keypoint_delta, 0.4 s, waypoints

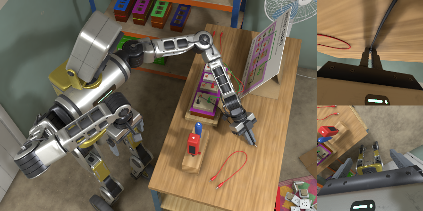R -185 1101 621, 0 100 0, -66 0 -75, 110. L 303 1488 811, 42 77 -49, 76 0 65, 10. Base. Camera 1505, -6 82 57, 100 7 0

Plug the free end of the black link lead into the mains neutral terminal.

R500500500 L474369567485494476509481483 B500500500
